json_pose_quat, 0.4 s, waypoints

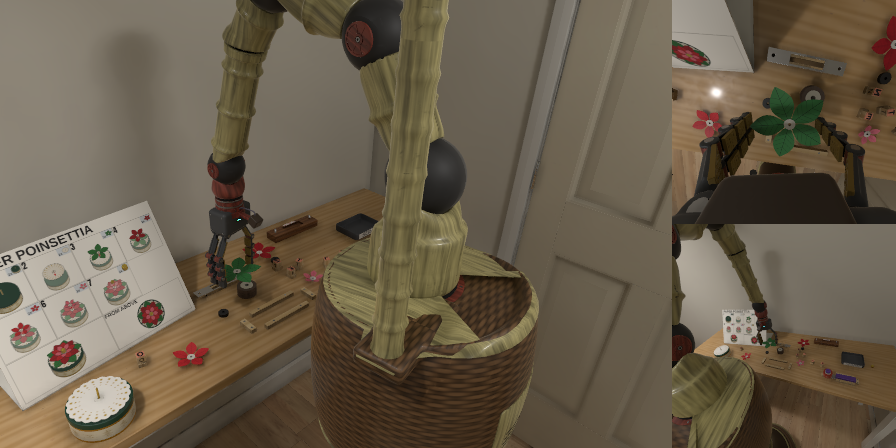R 521 -27 922, 0 -1 -100, 7 -100 1, 98. Camera -257 674 1612, 50 -73 -47, -81 -58 4
{"arm": {"position": [0.521, -0.027, 0.922], "rotation": [0.004, 0.999, 0.035, 0.000], "gripper": 0.098}}

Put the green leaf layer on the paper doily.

{"arm": {"position": [0.504, 0.121, 0.927], "rotation": [0.000, 0.985, 0.175, -0.001], "gripper": 0.089}}
